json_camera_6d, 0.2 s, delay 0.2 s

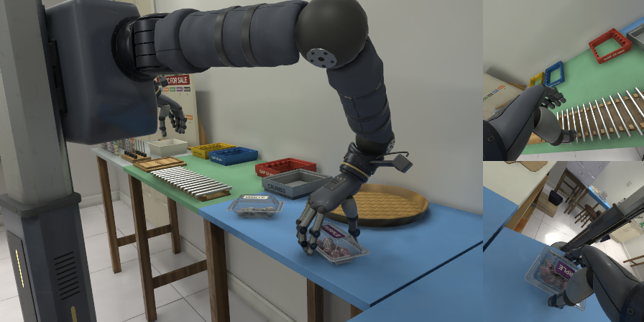R 180 162 740, 5 97 22, -95 12 -29, 84, tips 15 -1 125, 21 98 126, 4 97 126, -13 95 122, -28 96 107. L -235 -103 1292, 5 98 22, -65 20 -73, 60, tips 15 -10 124, 21 -84 125, 4 -84 125, -12 -85 122, -27 -87 109. Camera 352, -5 -97 -22
{"right": {"position": [0.180, 0.162, 0.740], "rotation": [0.308, 0.192, -0.932, -0.950, 0.116, -0.290], "gripper": 0.084, "thumb": [0.015, -0.001, 0.125], "index": [0.021, 0.098, 0.126], "middle": [0.004, 0.097, 0.126], "ring": [-0.013, 0.095, 0.122], "little": [-0.028, 0.096, 0.107]}, "left": {"position": [-0.235, -0.103, 1.292], "rotation": [0.755, 0.101, -0.648, -0.654, 0.198, -0.730], "gripper": 0.060, "thumb": [0.015, -0.010, 0.124], "index": [0.021, -0.084, 0.125], "middle": [0.004, -0.084, 0.125], "ring": [-0.012, -0.085, 0.122], "little": [-0.027, -0.087, 0.109]}}

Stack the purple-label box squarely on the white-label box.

{"right": {"position": [0.180, 0.162, 0.740], "rotation": [0.308, 0.192, -0.932, -0.950, 0.116, -0.290], "gripper": 0.065, "thumb": [0.015, 0.009, 0.126], "index": [0.021, 0.092, 0.127], "middle": [0.004, 0.095, 0.126], "ring": [-0.013, 0.094, 0.122], "little": [-0.028, 0.095, 0.107]}, "left": {"position": [-0.235, -0.103, 1.292], "rotation": [0.755, 0.101, -0.648, -0.654, 0.198, -0.730], "gripper": 0.060, "thumb": [0.015, -0.009, 0.124], "index": [0.021, -0.085, 0.125], "middle": [0.004, -0.084, 0.125], "ring": [-0.012, -0.085, 0.122], "little": [-0.027, -0.087, 0.109]}}
